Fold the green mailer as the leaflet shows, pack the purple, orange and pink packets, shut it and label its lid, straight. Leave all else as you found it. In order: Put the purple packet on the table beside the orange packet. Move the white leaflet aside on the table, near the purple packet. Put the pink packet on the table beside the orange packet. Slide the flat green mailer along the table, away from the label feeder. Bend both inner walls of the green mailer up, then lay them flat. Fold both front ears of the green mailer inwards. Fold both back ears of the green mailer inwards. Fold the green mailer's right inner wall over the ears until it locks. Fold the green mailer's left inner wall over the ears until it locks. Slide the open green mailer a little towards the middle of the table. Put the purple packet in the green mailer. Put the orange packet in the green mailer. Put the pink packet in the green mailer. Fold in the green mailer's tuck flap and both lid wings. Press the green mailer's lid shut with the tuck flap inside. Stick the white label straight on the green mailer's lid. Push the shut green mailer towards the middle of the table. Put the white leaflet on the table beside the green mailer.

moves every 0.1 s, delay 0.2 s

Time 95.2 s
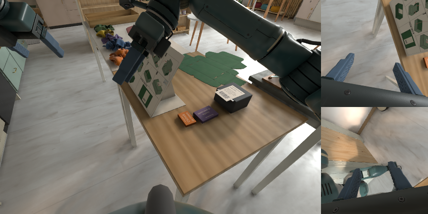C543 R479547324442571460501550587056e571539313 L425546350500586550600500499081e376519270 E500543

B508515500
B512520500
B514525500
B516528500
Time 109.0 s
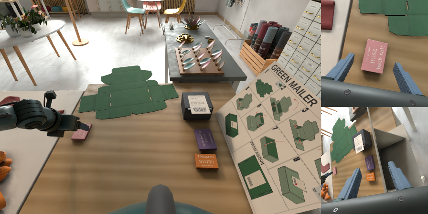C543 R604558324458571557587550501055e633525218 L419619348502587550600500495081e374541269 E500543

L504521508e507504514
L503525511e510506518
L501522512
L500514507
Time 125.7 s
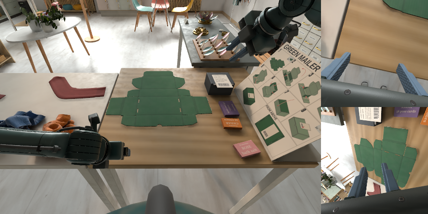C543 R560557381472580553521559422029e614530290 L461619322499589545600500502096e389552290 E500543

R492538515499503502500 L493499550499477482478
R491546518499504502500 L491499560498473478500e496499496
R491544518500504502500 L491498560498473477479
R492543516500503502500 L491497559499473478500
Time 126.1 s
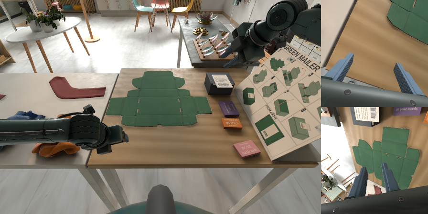C543 R558568385472580553517558421029e612534292 L459619335504589544596484524079e388553288 E500543

R491544517499503502500e484516513 L491498559499473478486
R491544517499504502500e484516511 L492498560499473478500
R491544517500504502500e481519513 L492498561499473478487
R492544517500503502500e480520511 L492497560499473478500
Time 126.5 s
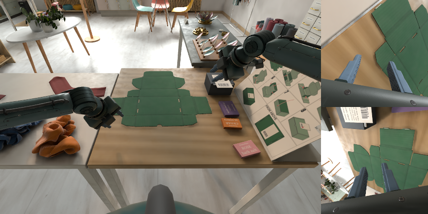C543 R554588393472580553511558419029e606542297 L455619362515587546568457559052e390554289 E500543

R492543517500503502500 L491497560499473478487
R491543517500504502500 L490498560499473478500
R491540516500504502500 L491498556499475480500e534506520
R495525509 L495499534500484488500
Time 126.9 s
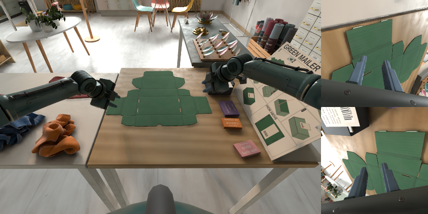C543 R550607401473579554505558418029e597550302 L451618388523582552522444579030e399559296 E500543

L499498512
R501499500500500500500
L500500500500500500500
hold
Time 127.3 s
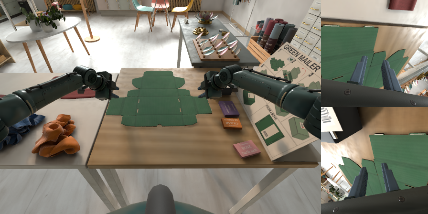C543 R549616404473579555502558418029e589557305 L449617400525579556498443582030e408560301 E500543

hold
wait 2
R500499500
L500500501
hold
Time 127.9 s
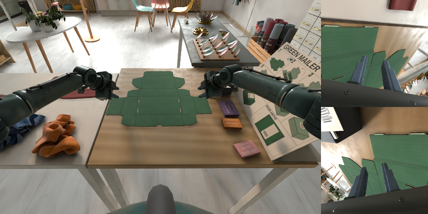C543 R549616404473579555502557418029e589557305 L449617400525579556498443582030e408560301 E500543

hold
hold
R501514504 L498515504
R501527507 L497529508
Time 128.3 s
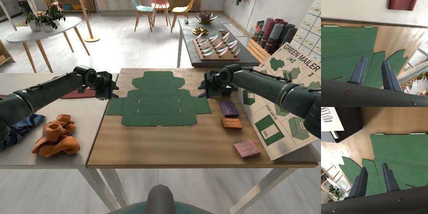C543 R549616404473579555502557418029e589557305 L449617401525579556498443582030e408560302 E500543

R501530505 L498532506
R501523502 L499524502
R500512499 L499512500
R500510497 L499510497
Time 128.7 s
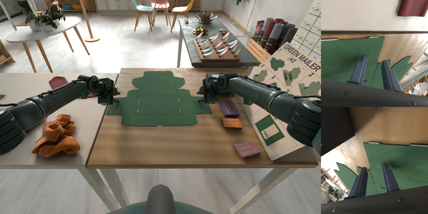C543 R549625406473579555502557418029e583562306 L448628403525579556498443582030e414565303 E500543

R501510485 L500509485
R501509469 L500509470
R502509459498501500500e542493483 L500510460e465499480
R501510457e537492482 L500510459
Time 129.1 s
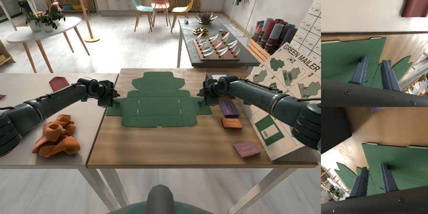C543 R549626403473578556502559419027e586563305 L448628400525578557498441581028e412566301 E500543

R501510458e531495482 L500511460497501500500
R501510458e527498481 L500511460
R502510457e525500480 L501511459
R502509457e523500480 L501511458
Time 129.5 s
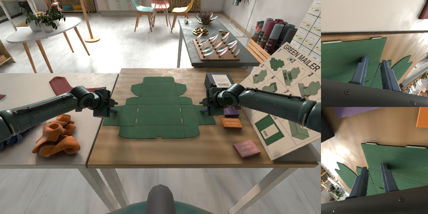C542 R549625387473578557501559419027e602559297 L449628384526577558498441580027e398565293 E500543

R501509458e521501480 L500511458
R501509458e519502480 L500511459
R501509458e517502480 L500511458
R501509458497501500500e516501480 L501512457
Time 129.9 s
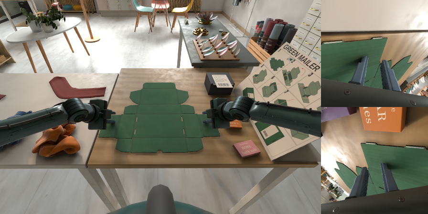C542 R550625371473578557501559420027e612558289 L449627368526577558498440580027e388565284 E500543

R501509458 L501512458496501501500
R501509457 L501512458
R501508458 L500512458
R501508458 L500512457
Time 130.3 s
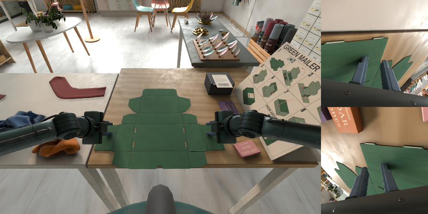C542 R550626354474578557500559420027e619559280 L449627353526577558499440580027e382564275 E500543

R501508458e511507475 L500512456
R501508460e510508475 L500512459
R501506473e506505484 L500511472496500500500
R501503486499501500504 L500508483497500500500
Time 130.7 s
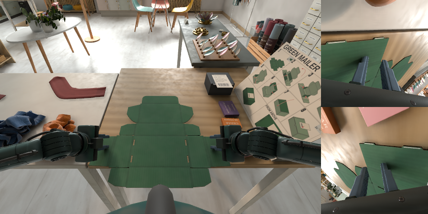C542 R551626338474578557500559419026e625560270 L450627337526577558500440580026e377564266 E500543

R502492483505501500500 L498497478504500500500
R503481473512500500505e512498468 L496486469511500500507e488496468
R504482474513500500500e510500467 L495486472511499500500e491498468
R503492481509500500500e506503474 L497493481508500500500e495502475
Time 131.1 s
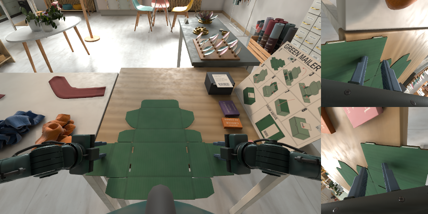C543 R551623329474575561500564423033e628560262 L449625328526574562500435576030e374562260 E500543

R502498487507500501500e503509475 L497500486507500500500e498508474
R502499486507500501500e501512471 L497501485507500500500e500512470
R503500485507500500500e500511469 L497500484507500500500e502512468
R503501485507500500503e498511468 L497501485507500500503e503511467
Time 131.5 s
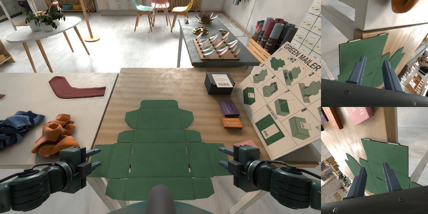C543 R553620321474565572500574433034e631562249 L448622320526565572500426567033e371564247 E500543

R502501485508500500500e496513465 L497502485508500500500e505513464
R502502484509500500500e493514461 L497502484508499500500e509515460
R503502484509501500500e490514457 L496503484509499500500e512514455
R504503485509501500500e487513454 L496503484509500500500e516513452
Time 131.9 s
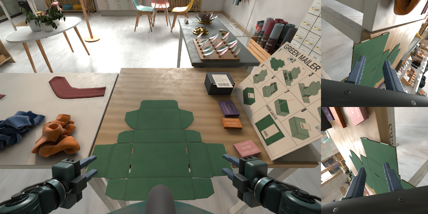C543 R554620315473556579500582442037e630567235 L447622313526556579500418558036e372569233 E500543

R504503485509500500500e483512451 L496504484509500500500e521513450
R503503486509500500497e477512449 L497504485509499500500e527514449
R502506490509500500500e469517452 L498507490509499500497e536518451
R501509496510500500500e460522454 L499509496510500500500e546523454
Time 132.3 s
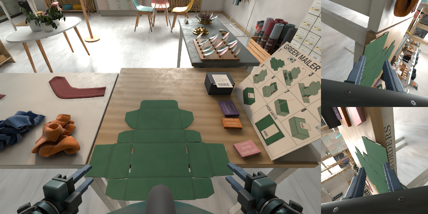C543 R555621308473544586500589454036e625573216 L445623307526544586500411546036e379574212 E500543

R500511498510500500500e450525455 L500511497510500500500e557526456
R500510498510501500500e435527455 L501510497510500500500e573527458
R501510497510501500500 L501511497509500500500e586526466
R500512497509500500500 L501512497509500500500e589522479
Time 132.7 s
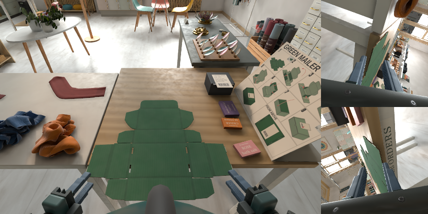C543 R556625306474531591500595468034e608582195 L445627304526531592500405532033e399584192 E500543

R499510497506500500500 L502508497508500499500e567515492
R498504498503500500500 Le532506499
hold
hold
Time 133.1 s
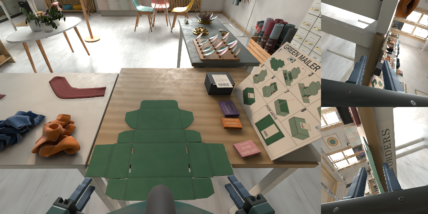C543 R556629305474521594500598479034e573592182 L445631303526520595500402521033e434593182 E500543

R500500501
R500500508 L500499507
R500502520e528510519 L500498520e470508515
R499503528500499500500e539513529 L499498528e457511524
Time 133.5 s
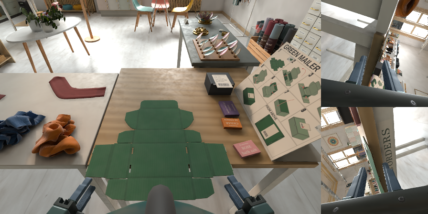C543 R556629305474521594500598479034e571592182 L445631303526520595500402521033e435593182 E500543

R499503530e537513533 L499498530e459510529
R500499522500499500478e528507525 L499494522500499501478e469505522
R500493507 L500490507
R500489498500500500467 L500489498500500500469
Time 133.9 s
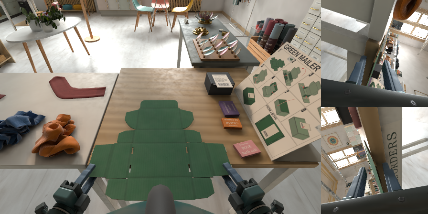C543 R556630317473520594500598479034e584597192 L445630315525520595500402520033e420597191 E500543

R500490498e509495500 L500490498
R500494501e503498500 L500493501
Re501500500
R500500500
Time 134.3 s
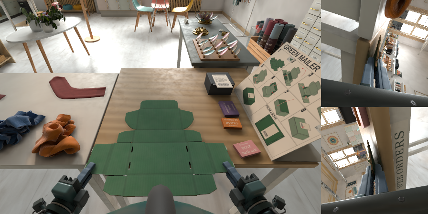C543 R556626317473520594500598479003e592596196 L445625316525520595500402520003e414596193 E500543

hold
hold
R501494501493500501500 L500494502493501500500
R501489501486499501500 L500488503486502499500e428472535
R501488500482498501500e570464544 L500488503483503499500e430466543
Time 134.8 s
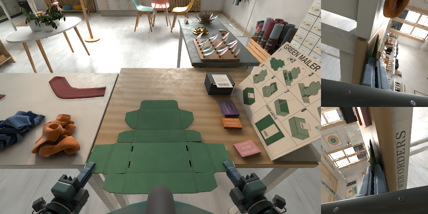C543 R556625317473520594501598480002e591596195 L445625316525520595500402520002e413596193 E500543

R502489499482498501500e555464544 L500489502482504499500e443465546
R501487501479497501500e551459555 L500486504479503499500
R501486504475497500500 L500484505475503499500
R501486506473498500500 L499484506474503499500
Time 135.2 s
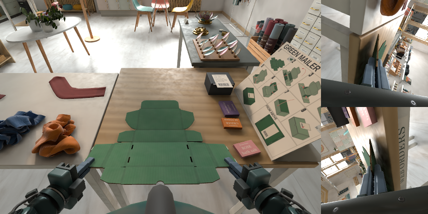C543 R556620318472539588499591459002e616583211 L445619317527540588499409542002e387584210 E500543

R502487506473498500500 L499486507474502499500
R503489507474498500500 L499486508475501498500
R503490509474499501500 L499487510474501498500e503503535
R503492512471500501500e488517539 L499489512472501498500e512518539
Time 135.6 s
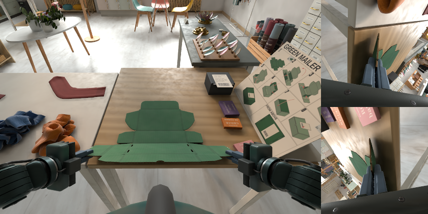C543 R556612320471568567500570429002e630568236 L445613319529568567500430571002e372567236 E500543

R503493514469499501500 L500490514470502498500
R503496514467498501500 L500491516467502497500
R503498515464498502500 L500493516465502496500
R502503514463498504500 L500497516464501494500
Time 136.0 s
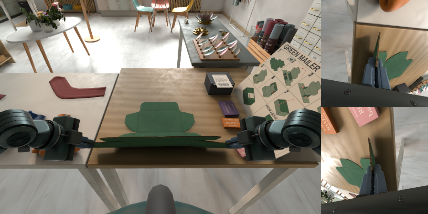C543 R556607326468588536498537407003e626573254 L445608325531588535499463593003e376573253 E500543

R502508512462499505500e469501549 L500501515463501493500e531500550
R502513510463500505500e473491544 L500504514464500494500e527489546
R502517510464501504500e474486540 L500509513466499495500e525484542
R502516509471501503500e476487533 L501509512473498495500e522486533
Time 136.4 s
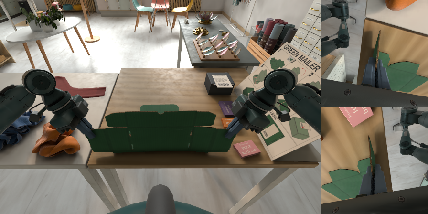C542 R556605333462592489500487401003e613576277 L445606331537592488500513599003e389576276 E500543

R502513508481502502500e481490522 L500506511482497495500e517489523
R501512506486503503500e484493517 L499506509486497496500e516491518
R502512507487504503500e482494516 L499507509487497496500e517492517
R502512508487504502500e479494517 L499508510488496496500e520493517
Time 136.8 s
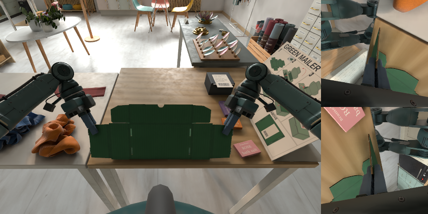C543 R556609337456576452501447415002e603570291 L445610336543576452500553585003e399570291 E500543

R503512507487504501500e476494517 L499508509489496497500e522494517
R503506501498502499500e499495503 L499502503499498499500e500495504
R503499494511500497500e529496485 L498495496511501502500e474494486
R503495489519498495500 L498491491519502504500
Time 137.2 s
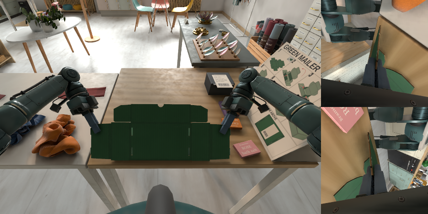C543 R555612340451563439502431427003e592567300 L445613339549563440500569573003e408567299 E500543

R503494488521497494500 L498491489521503505500
R502495492524498493500 L499491492525503506500
R502494497530498492500 L499491497531503507500
R502496499534499492500 L499493499534502508500
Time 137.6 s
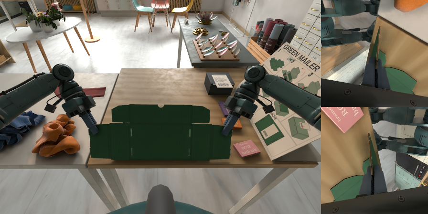C542 R556609336455577454502449414003e606565291 L445610336545577454500551586003e395565291 E500543

R502499500535500492500 L500496500535501508500
R502503500535501493500 L500500499535500507500
R501507498535501494500 L499503498535500506500
R500511497534502495500 L499507497535499505500
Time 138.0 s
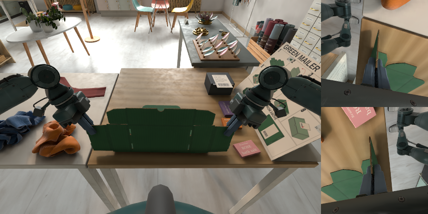C542 R556606335464593495501494400003e620561278 L445607334536593495499506600003e382561277 E500543

R501515498533502496500 L499512498533498505500
R500516498530501497500 L499514499530498504500
R500517498526501497500e504510475 L499514499527498503500e495508475
R499517499524501497500e500519478 L499514500524498503500e500517477
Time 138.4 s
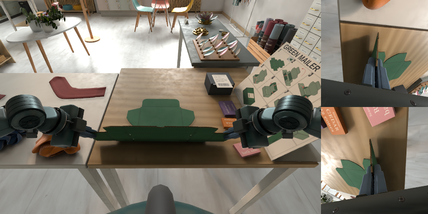C542 R556608334471585544499546411002e630558261 L445609333530585544499454589003e372558260 E500543

R499515498520501498500e497521480 L499513499521498503500e502521480
R499514497516500498500e496521481 L500512498517498502500e504521482
R499513497514500499500e494522482 L500511499515499501500e506522481
R497512497514500500500e491526478 L501511498514500501500e509528476
